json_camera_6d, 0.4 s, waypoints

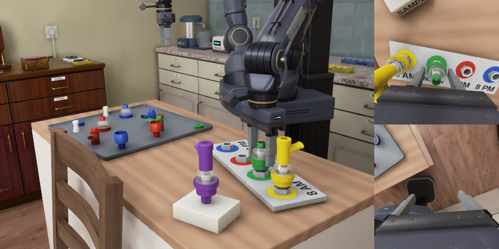R -93 -351 1732, 3 95 30, -26 -29 92, 110. L 170 72 940, 3 95 30, -41 -26 87, 57. Base. Camera 421, -3 -95 -30
{"right": {"position": [-0.093, -0.351, 1.732], "rotation": [-0.966, 0.105, -0.234, -0.255, -0.285, 0.924], "gripper": 0.110}, "left": {"position": [0.170, 0.072, 0.940], "rotation": [-0.912, 0.149, -0.382, -0.408, -0.261, 0.875], "gripper": 0.057}, "base": [0.000, 0.000, 0.000]}

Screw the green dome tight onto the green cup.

{"right": {"position": [-0.093, -0.351, 1.732], "rotation": [-0.966, 0.105, -0.234, -0.255, -0.284, 0.924], "gripper": 0.110}, "left": {"position": [0.169, 0.071, 0.940], "rotation": [-0.509, 0.275, -0.816, -0.860, -0.126, 0.494], "gripper": 0.057}, "base": [0.000, 0.000, 0.000]}
